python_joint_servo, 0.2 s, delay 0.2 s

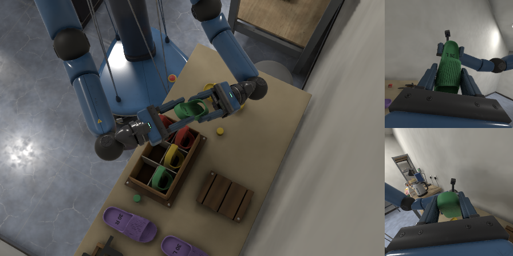R joints -11 52 43 -93 96 -78, 634 119 395, -28 96 -5, 95 27 -12, 47. L joints 17 24 68 110 -90 98, 616 160 338, 27 -90 34, -96 -25 10, 55. Torso joints 745. Base. Camera 1005 59 1367, -31 7 -95, 21 98 0
right.servo_j([-0.193, 0.911, 0.751, -1.617, 1.668, -1.363])
right.gripper.move(0.047)
left.servo_j([0.296, 0.411, 1.185, 1.921, -1.564, 1.704])
left.gripper.move(0.055)
torso.move(0.745)
base.move(0.000, 0.000, 0.000)

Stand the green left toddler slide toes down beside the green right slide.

right.servo_j([-0.193, 0.912, 0.748, -1.616, 1.672, -1.364])
right.gripper.move(0.045)
left.servo_j([0.296, 0.409, 1.186, 1.921, -1.561, 1.703])
left.gripper.move(0.076)
